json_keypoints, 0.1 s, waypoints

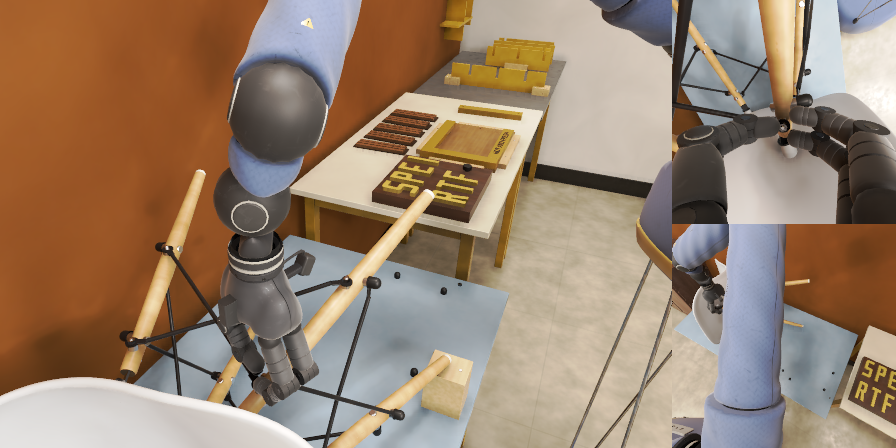R 750 44 374, 3 -4 -100, -66 75 -5, 9, tips 0 -16 158, 15 15 160, -15 15 160. Base. Camera 686 528 889, -5 -86 -51, -100 6 0
{"arm": {"points": [746.3, 48.8, 494.1, 759.6, 33.3, 375.0, 740.6, 55.0, 373.5], "thumb": [0.0, -16.3, 158.4], "index": [15.2, 14.9, 160.3], "middle": [-15.2, 15.1, 159.9]}, "base": [0.0, 0.0, 0.000]}

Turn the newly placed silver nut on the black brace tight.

{"arm": {"points": [747.2, 48.3, 494.1, 756.7, 36.4, 374.6, 743.7, 51.5, 373.7], "thumb": [0.0, -10.3, 158.4], "index": [15.2, 9.9, 160.3], "middle": [-15.2, 10.1, 159.9]}, "base": [0.0, 0.0, 0.001]}
